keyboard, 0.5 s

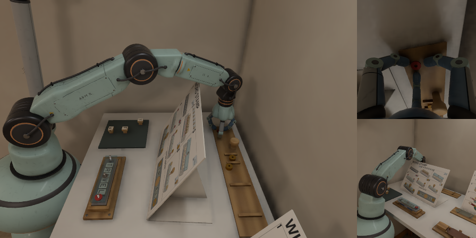R 188 611 773, -3 100 3, 77 4 -64, 33, tips 0 -25 133, 21 12 132, -21 13 132. Base. Camera 618, 1 58 82, 100 -1 0

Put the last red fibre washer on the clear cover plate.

> f1 x11 thumb 0 7 0 index -5 -3 0 middle 5 -4 0
